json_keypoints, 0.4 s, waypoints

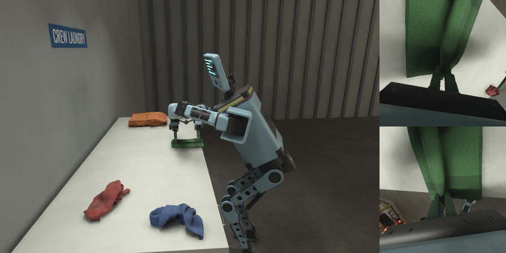R 361 -33 849, -17 47 -87, 30 -81 -50, 11. L 519 24 846, -17 46 -87, -31 81 49, 11. Base. Camera -100 1679 1489, 28 -91 -29, -96 -29 -2
{"right": {"points": [381.4, -89.0, 952.6, 355.8, -19.9, 856.5, 365.3, -45.4, 840.8]}, "left": {"points": [539.3, -31.8, 950.5, 514.6, 36.2, 853.6, 524.0, 11.3, 838.5]}, "base": [0.0, 0.0, 0.000]}

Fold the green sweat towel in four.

{"right": {"points": [385.6, -101.1, 940.7, 359.7, -30.3, 846.4, 367.5, -51.2, 832.2]}, "left": {"points": [542.9, -42.9, 938.8, 518.1, 26.4, 843.2, 525.7, 6.2, 830.0]}}
